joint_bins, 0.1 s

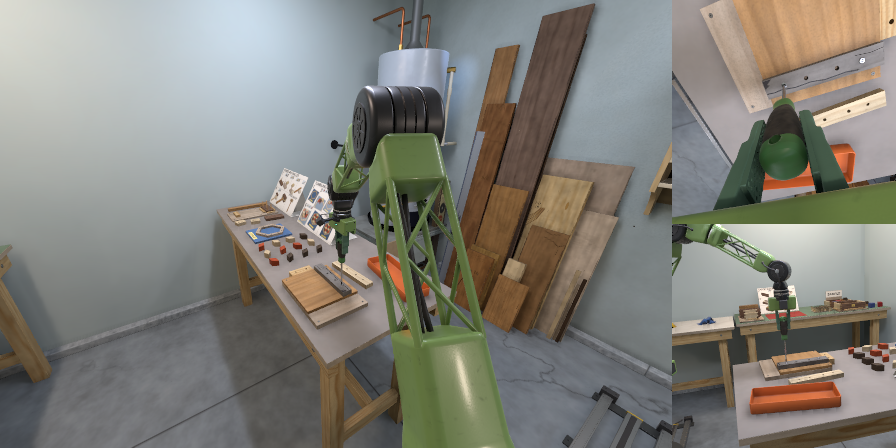R joints 0 33 90 0 58 -109, 884 -6 202, 0 0 -100, 94 33 0, 33. Torso joints 552. Base. Camera 31 177 670, 91 -17 -38, -19 -98 0

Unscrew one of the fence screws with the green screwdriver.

128 128 128 128 128 97 57 128 128 128 128
